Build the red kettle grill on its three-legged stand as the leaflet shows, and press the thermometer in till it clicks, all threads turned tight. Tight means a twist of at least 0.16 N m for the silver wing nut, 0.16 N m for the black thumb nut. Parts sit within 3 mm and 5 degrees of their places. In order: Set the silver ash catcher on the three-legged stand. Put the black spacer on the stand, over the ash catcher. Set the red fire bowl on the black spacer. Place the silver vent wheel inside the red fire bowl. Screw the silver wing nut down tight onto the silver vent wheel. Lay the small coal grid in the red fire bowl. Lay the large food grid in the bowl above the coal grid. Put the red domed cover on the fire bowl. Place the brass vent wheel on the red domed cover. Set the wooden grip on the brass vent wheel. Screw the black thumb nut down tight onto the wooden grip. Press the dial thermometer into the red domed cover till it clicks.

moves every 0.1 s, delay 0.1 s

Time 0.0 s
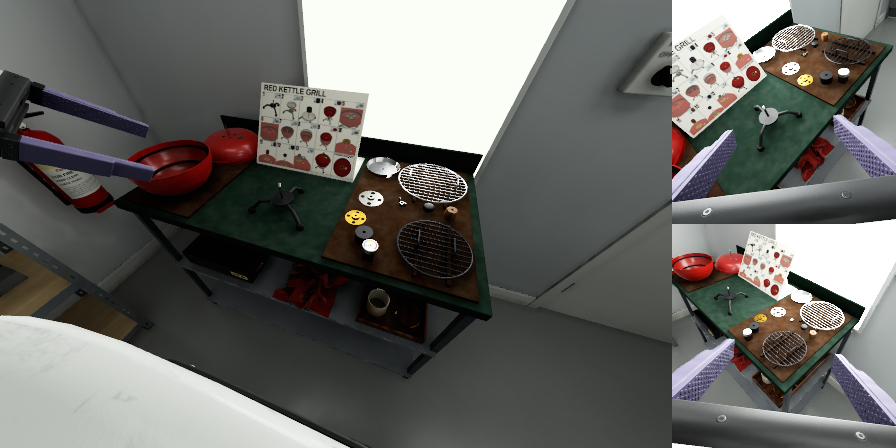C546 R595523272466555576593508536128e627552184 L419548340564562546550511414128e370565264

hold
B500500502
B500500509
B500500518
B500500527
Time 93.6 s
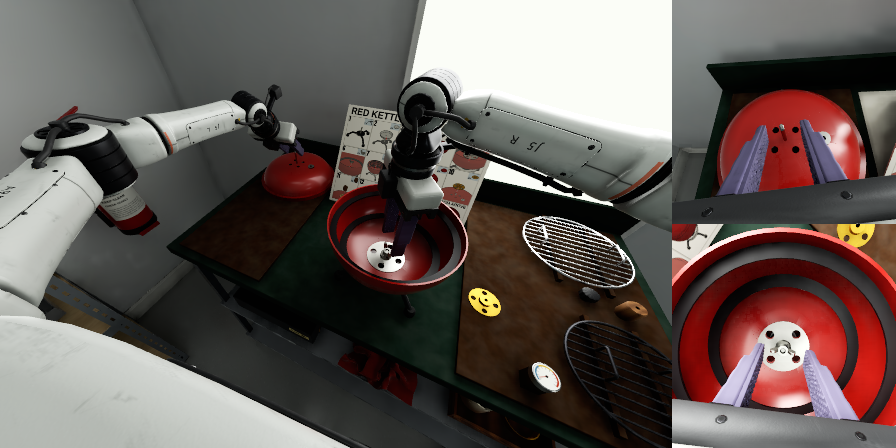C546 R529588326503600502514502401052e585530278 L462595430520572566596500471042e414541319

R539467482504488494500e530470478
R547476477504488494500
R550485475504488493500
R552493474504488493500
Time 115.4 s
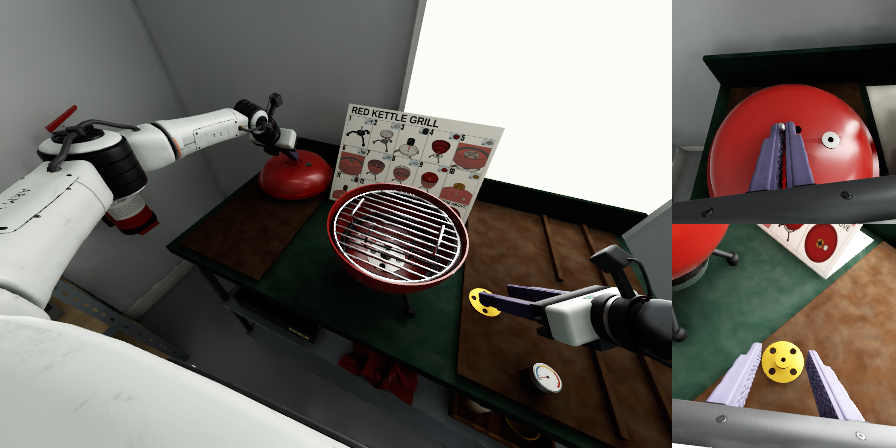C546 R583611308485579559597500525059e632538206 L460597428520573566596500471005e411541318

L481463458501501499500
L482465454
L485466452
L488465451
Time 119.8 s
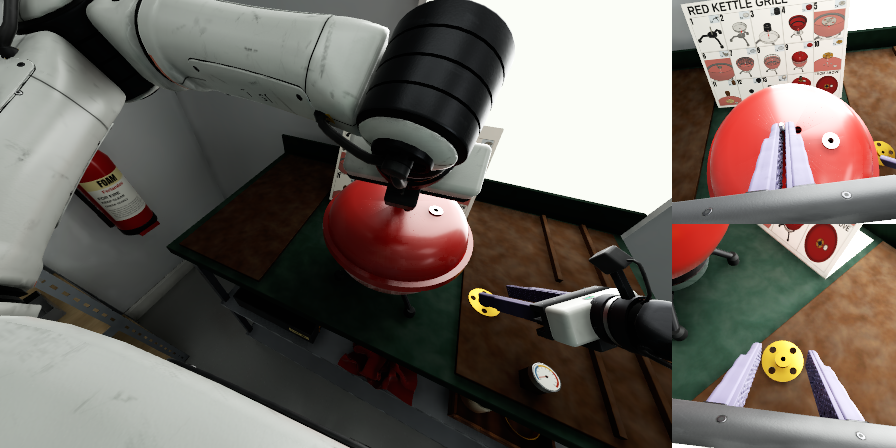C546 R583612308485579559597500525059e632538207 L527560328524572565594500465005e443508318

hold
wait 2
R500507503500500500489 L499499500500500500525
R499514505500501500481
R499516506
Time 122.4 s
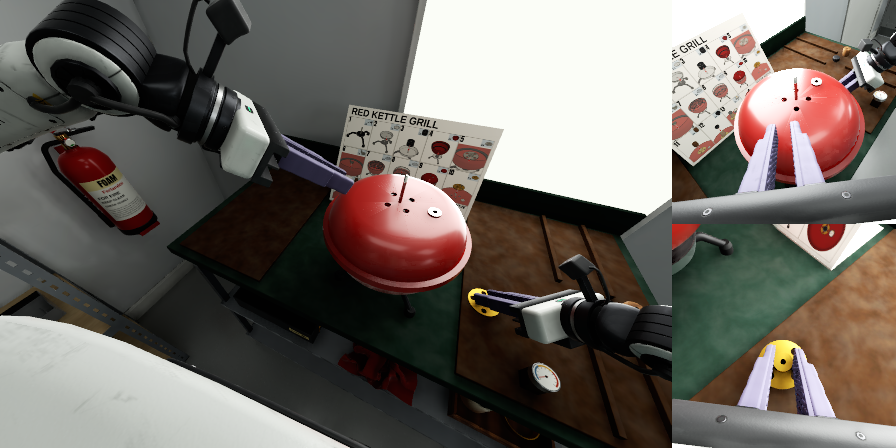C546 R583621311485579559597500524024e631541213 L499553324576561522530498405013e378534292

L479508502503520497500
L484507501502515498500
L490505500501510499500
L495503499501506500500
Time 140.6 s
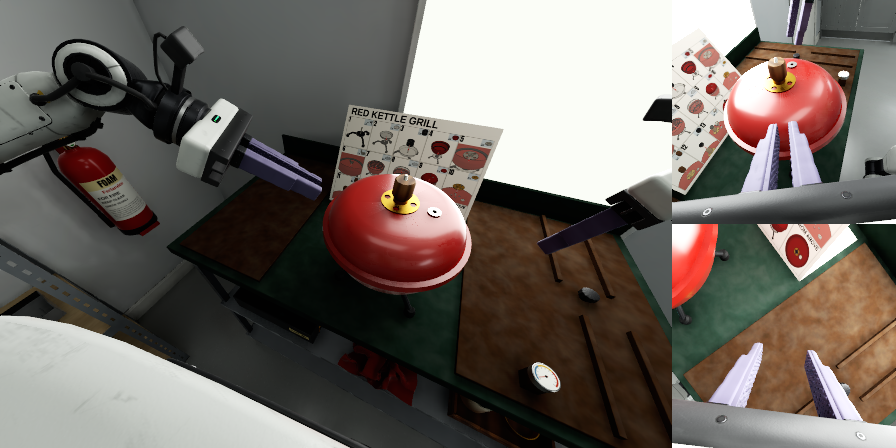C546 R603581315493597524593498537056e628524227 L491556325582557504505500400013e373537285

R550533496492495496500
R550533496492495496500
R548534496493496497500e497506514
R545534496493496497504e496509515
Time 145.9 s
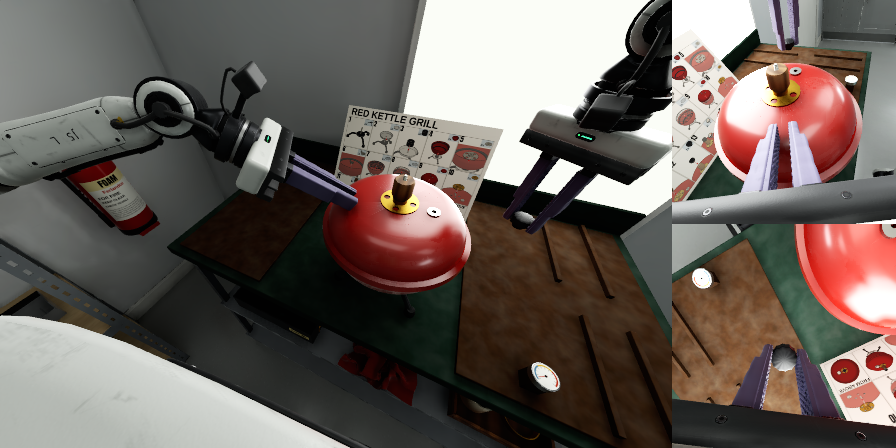C546 R576569323501600500441500581030e607513258 L506563326583556505505500400013e381538297

R457474509500470501500e473487519
R457475509500471501500e471488519
R456475508500471500500
R456476509500470500500
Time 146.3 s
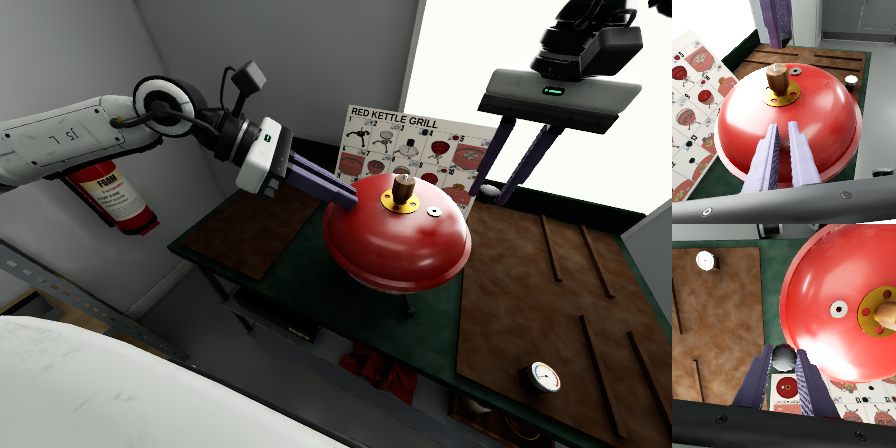C546 R556557326500600500411500546030e594507266 L506562326583556505505500400013e381538297

R457477509500470500500
R458479508500472500500e462486511
R463483507500476500500e464484507
R470488507501480500500e470490505
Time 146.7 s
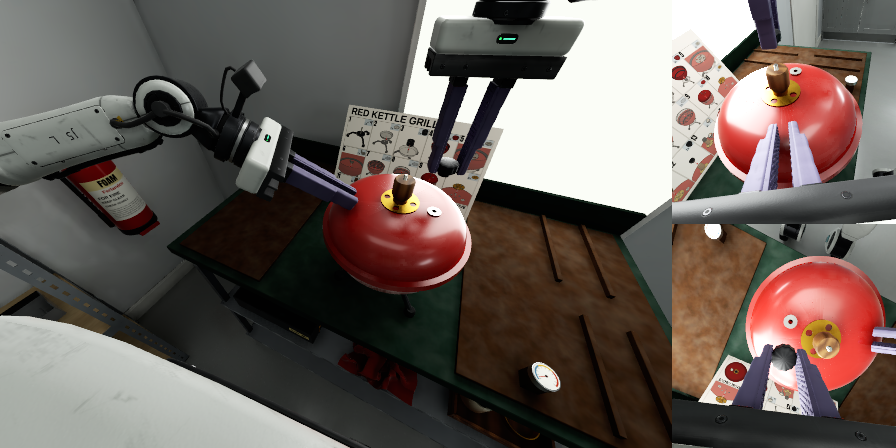C546 R537547329501600500400501504030e577501272 L506563326583556505505500400013e381538297

R479494505501486500500e479496504
R486497503500491501500
R493498502500496501500 L501507500
hold
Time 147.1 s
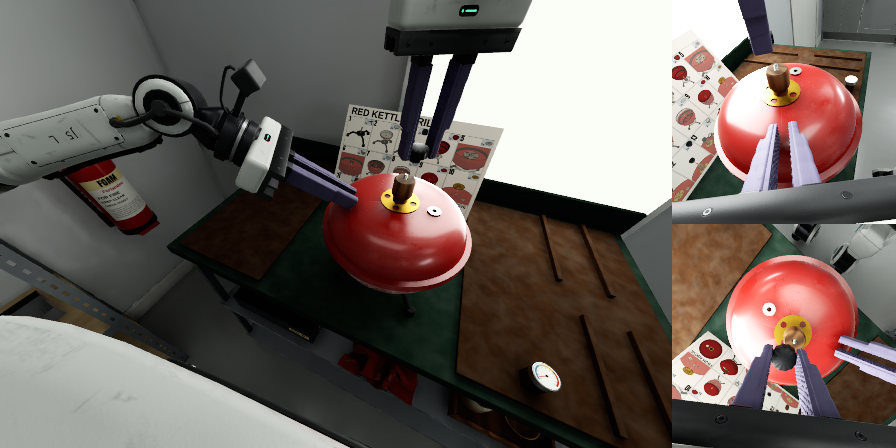C546 R529544331500600500401500485030e571500273 L506562326583556505505500400013e381538297

hold
R501501501
hold
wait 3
R501501502
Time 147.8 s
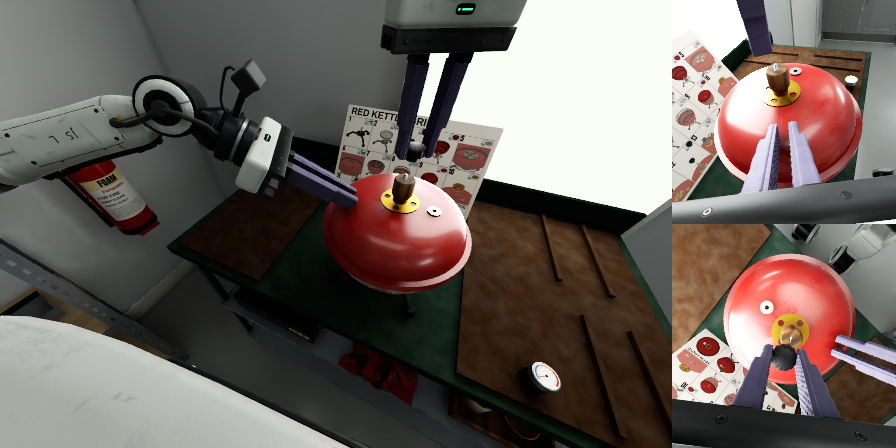C546 R528544331500600500401500484030e570500273 L506562326583556505505500400013e381538297

hold
hold
hold
R499502498500495500500
R497504495500491500500
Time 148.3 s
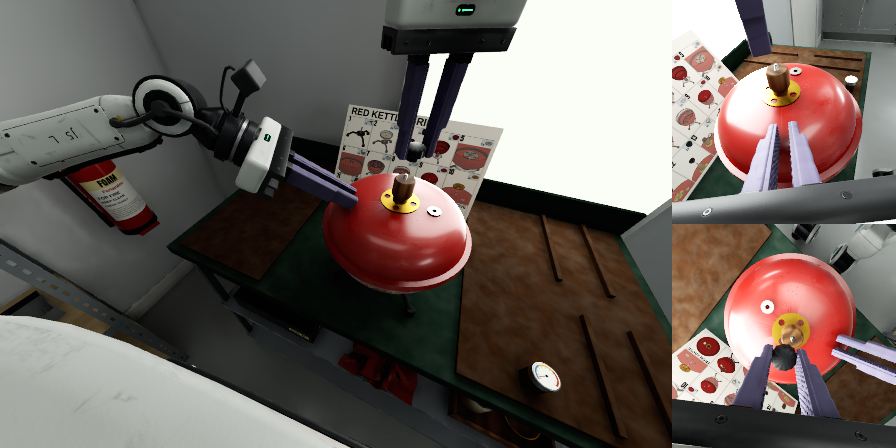C546 R528544331500600500401500485030e570500273 L506562326583556505505500400013e381538297

R497505494500490500500
R497506494499489500500
R497505495499491500500
R498503497500494500500
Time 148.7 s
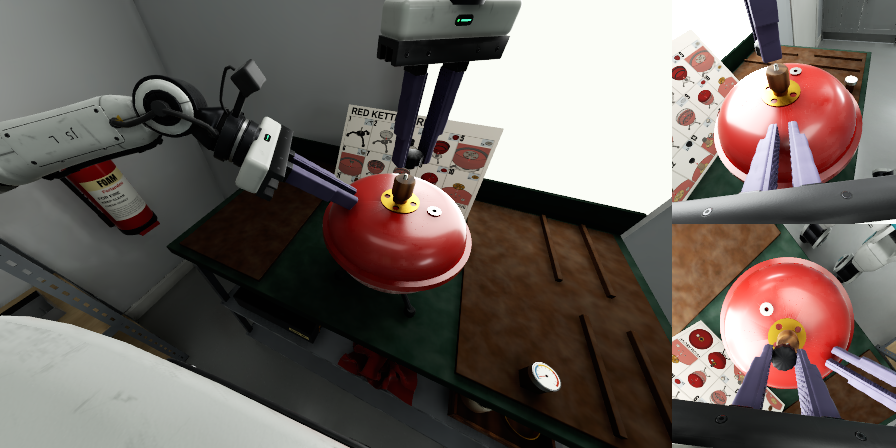C546 R527546328500600500405500468030e573501273 L506562326583556505505500400013e381538297

R499503499500497500500
R500504500
R500505501
R501505501
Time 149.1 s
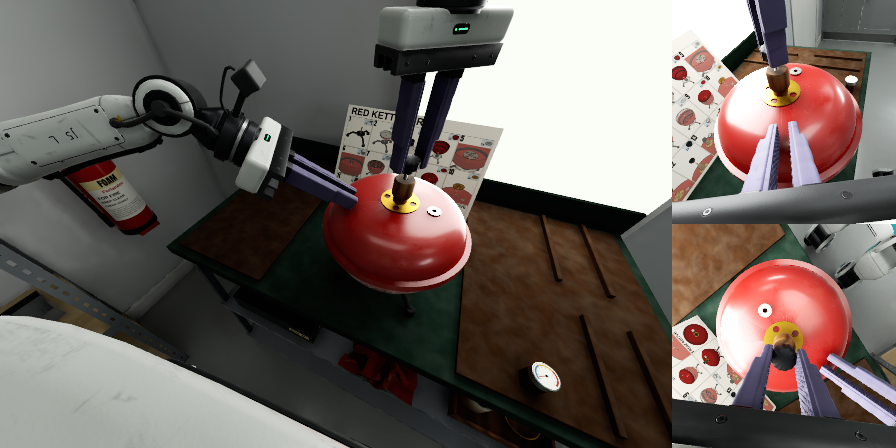C546 R526547327500600500407500464030e574502273 L506562326583556505505500400013e381538297

R501504501
R500504501
R500504501
R501504501
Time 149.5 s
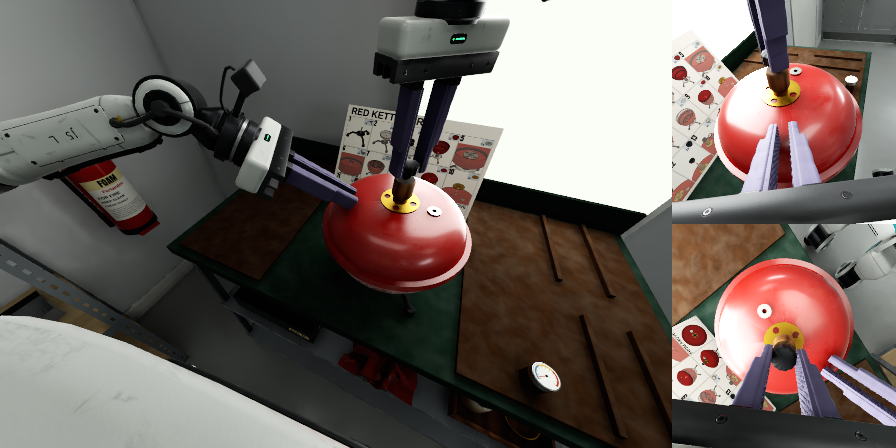C546 R526549327500600500407500464030e574502274 L506562326583556505505500400013e381538297

R501503501
hold
hold
R500503501500523500500
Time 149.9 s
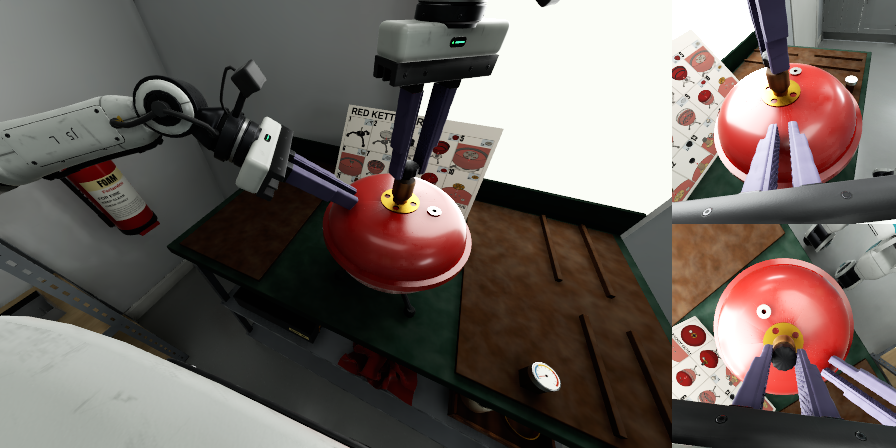C546 R526549327500600500407500464030e574503274 L506562326583556505505501400013e381538297

R500503501500545500500
R501503501500552500500
R501503501500553500500e499491496
R501503501500554500500
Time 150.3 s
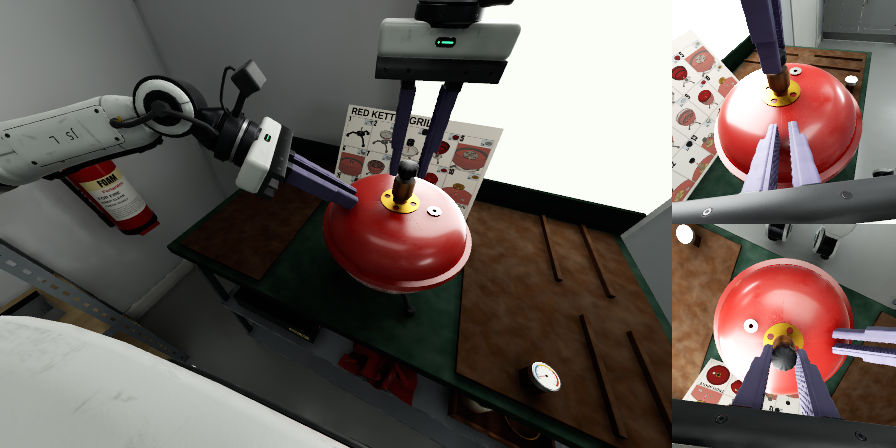C546 R526549327500600500404500527030e574501273 L506562326583556505505501400013e381538297

R500503501500554500500
R500503501500554500500
R501503501500554500500
R501503501500553500500e497491495
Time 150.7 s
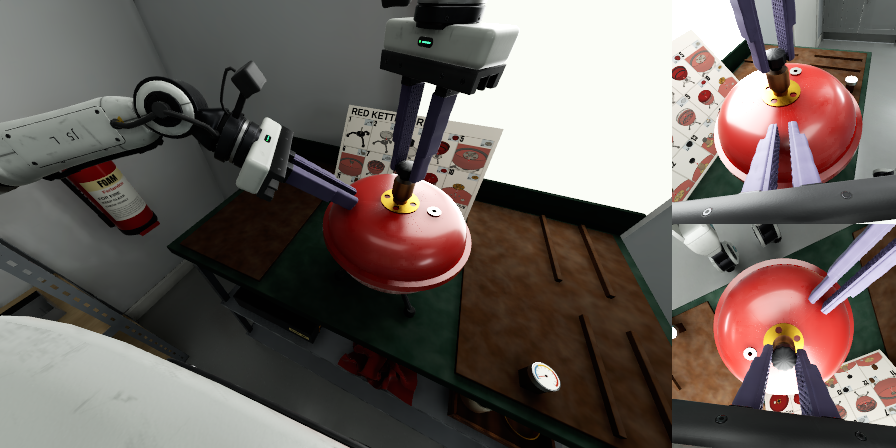C546 R526550327501600500454500589030e573498271 L506563326583556505505500400013e381538297

R501503501500553500500
R500503501500554500500
R501503501500554500500
R501502501500554500500
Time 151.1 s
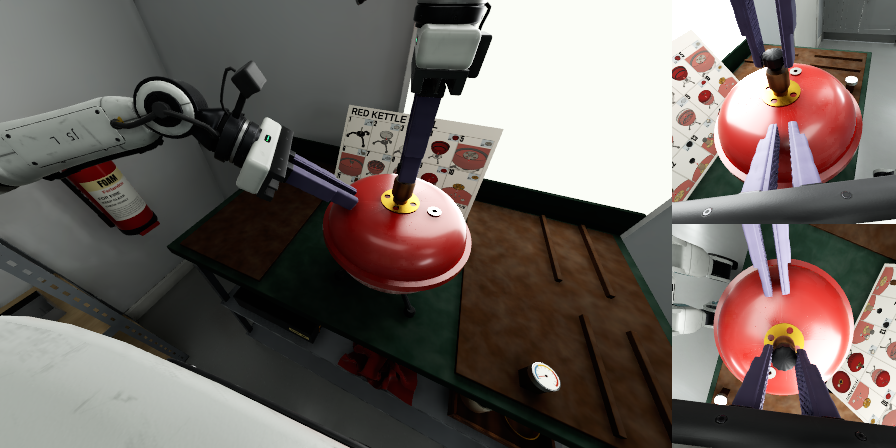C546 R526550327501600500542500591030e571493269 L506562326583556505505501400013e381538297

R501502501500554500500e495490494
R501502501500553500500
R501502501501553500500
R501501501501553500500
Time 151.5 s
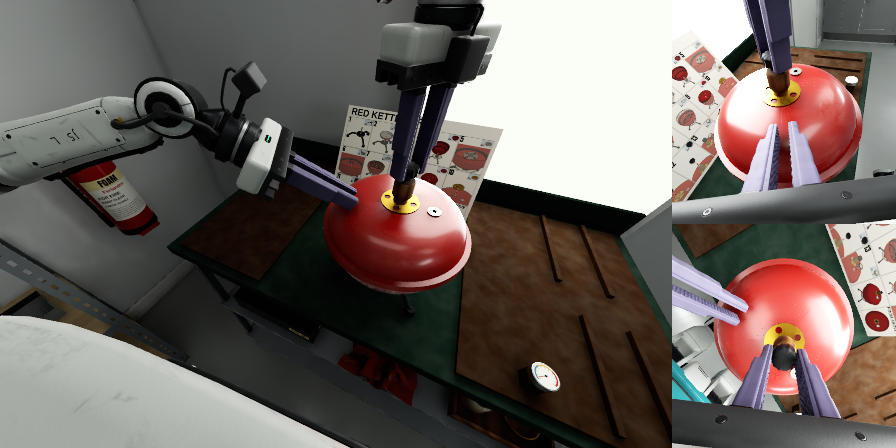C546 R526550327501600500595499532030e569490267 L506563326583556505505501400013e381538297

R501501501500553500500e492490493
R501501502500553500500
R501501501501553500500
R501500501501553500500
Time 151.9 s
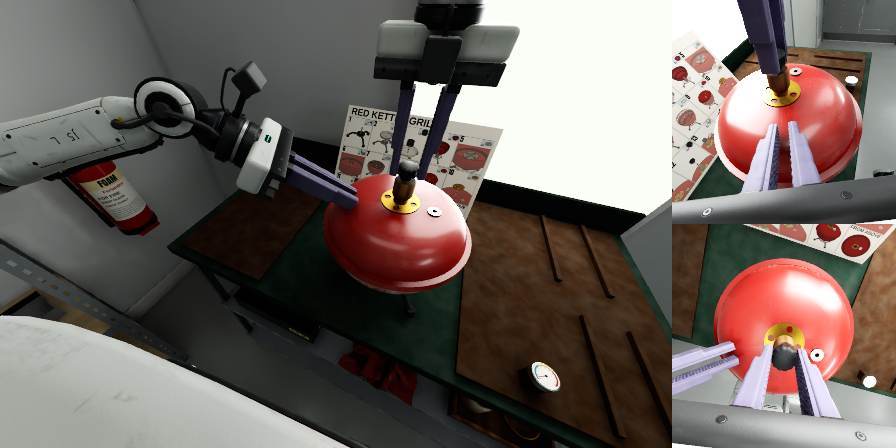C546 R526550327500600500593499462030e567486265 L506563326583556505505501400013e381538297

R501500501501553500500
R501500502501553500500e488491493
R501500502501553500500e492494495
R501500501501553500500e496496498
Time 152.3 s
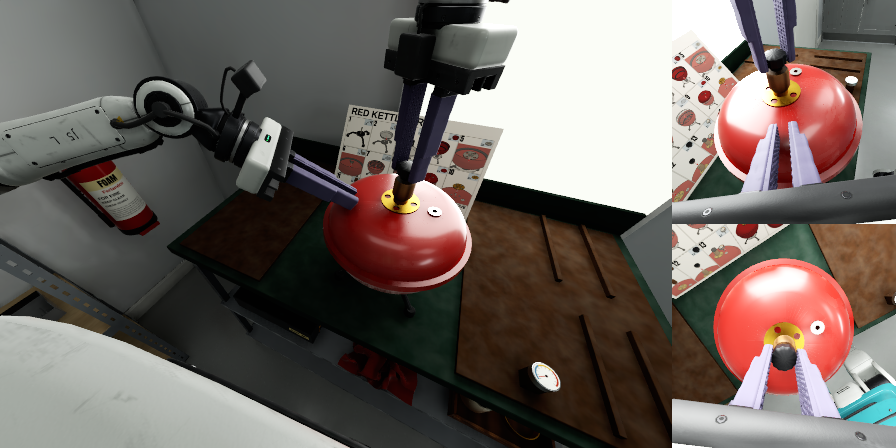C546 R526550327500600500526500404030e562482262 L506562326583556505505500400013e381538297

R501500502501549500500e500499499
R501500501501531500500
hold
hold
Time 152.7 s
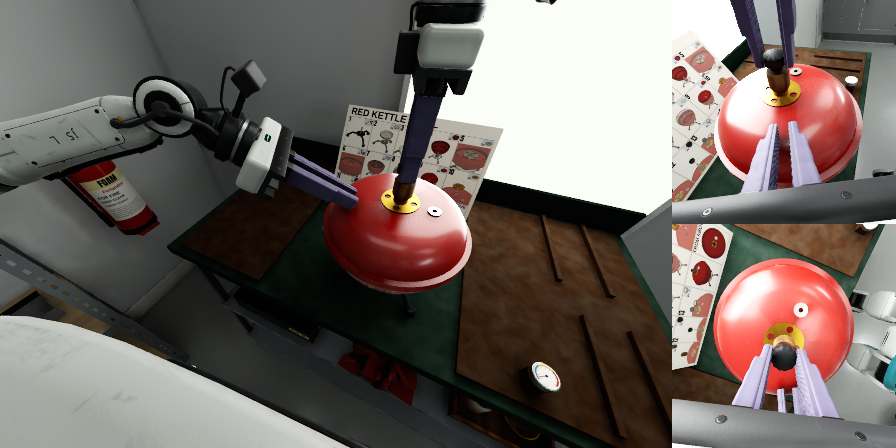C546 R526550327500600500479500402030e562482261 L506562326583556505505500400013e381538297

hold
R501500502500500499512
hold
R501500501501500500500
hold
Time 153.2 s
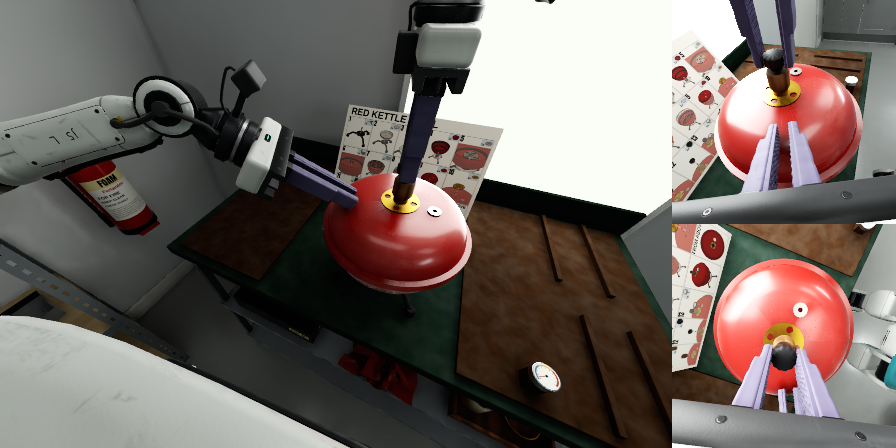C546 R526550327500600499479500402030e562482261 L506562326583556505505500400013e381538297

hold
hold
hold
hold
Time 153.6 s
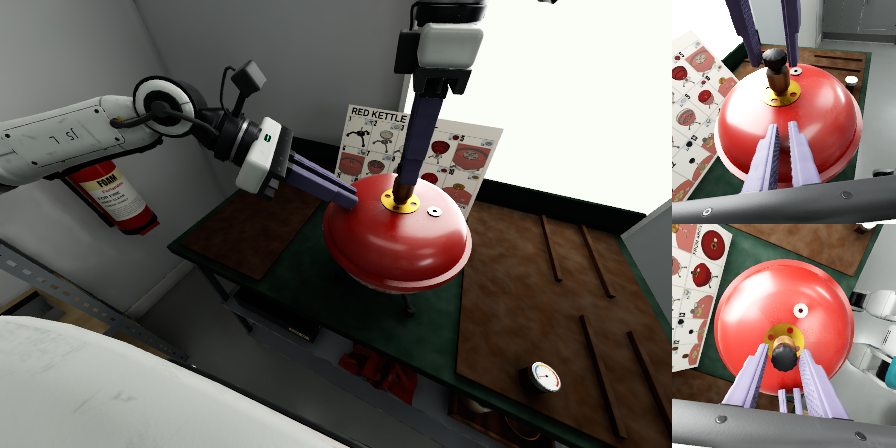C546 R526549327500600500479500402042e562482261 L506562326583556505505500400013e381538297

R500501501500488500500
R500501501500467500500
R500501501499453500500 L501507499
R500501501499450500500
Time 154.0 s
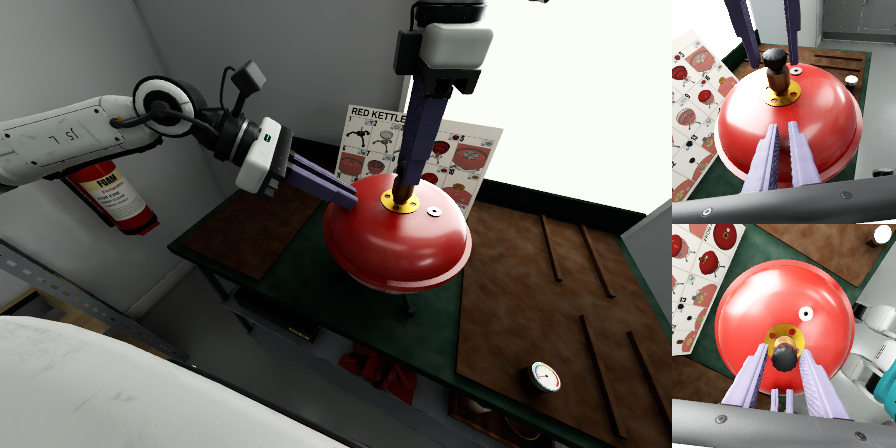C546 R526549327500600500512500401042e564484263 L506562326583556505505500400013e381538297

R500501501500449500500
R500500500500449500500
R500500500500449500500
R500501501500449500500
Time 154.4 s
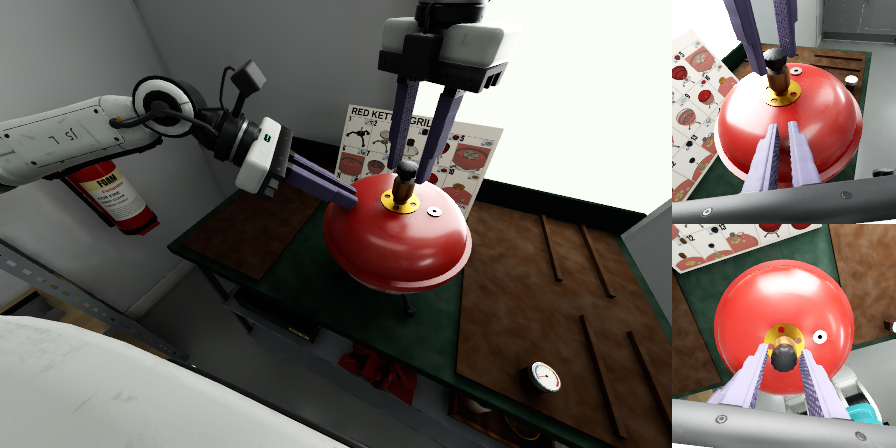C546 R526549327500600500578500438042e568488266 L506562326583556505505500400013e381538297

R501501501500449500500e505506505
R500501501500449500500
R500500500500449499500
R501501500499449499500
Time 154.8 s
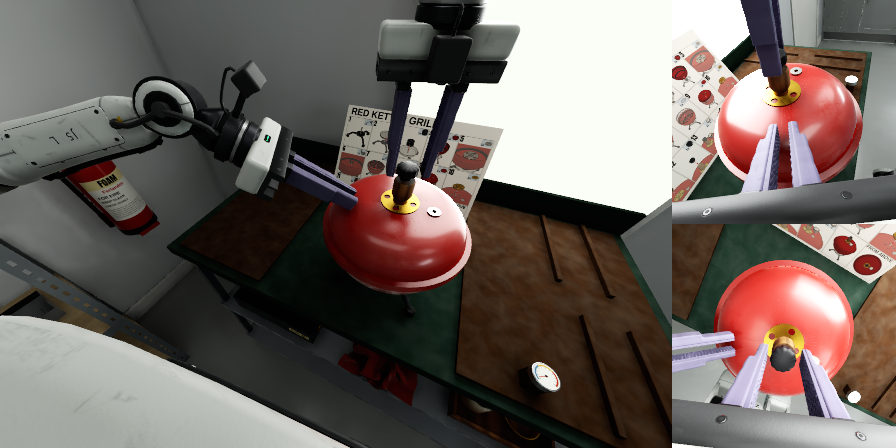C546 R526550327500600501599500511042e571492268 L506563326583556505505500400013e381538297

R500501501499449500500
R500500501499449500500
R501500501500449500500
R501501501500449500500e503506503
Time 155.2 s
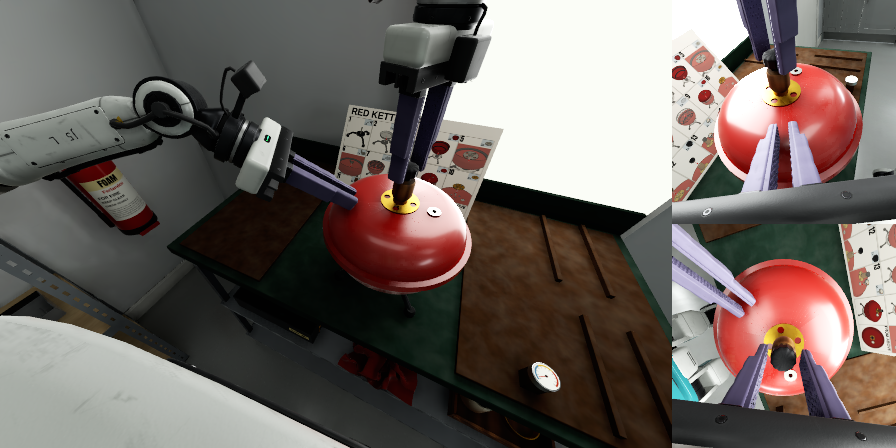C546 R526550327501600500570499572042e572495270 L506563326583556505505500400013e381538297

R500501500499449500500
R500501500499449500500
R500500501499449500500
R500500501500449500500
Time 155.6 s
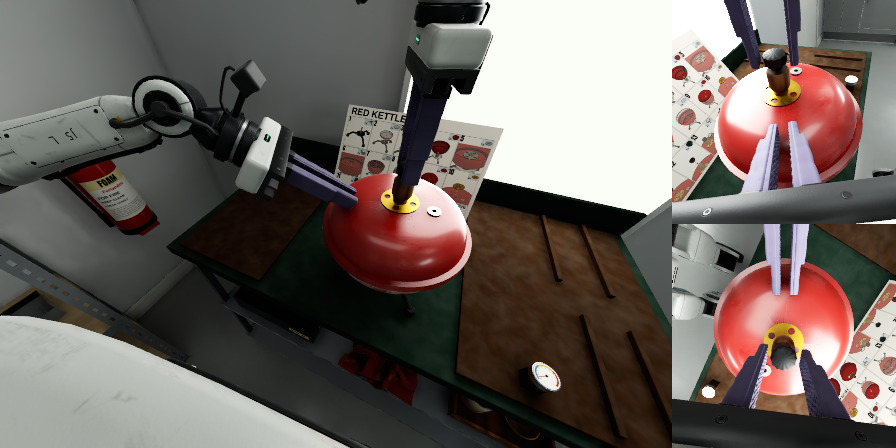C546 R526549327500600500489500599042e574499272 L506562326583556505505500400013e381538297

R500501501500449500500
R501501501499449499500e500504502
R500500501499449499500
R500500500500449500500
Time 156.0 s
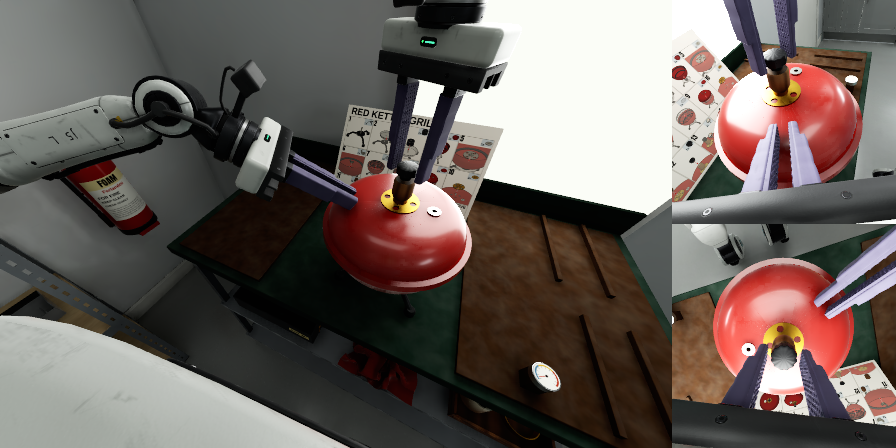C546 R526550327501600500422501562042e574502273 L506563326583556505505500400013e381538297

R500501500500460500500
R501501501500481500500
hold
hold
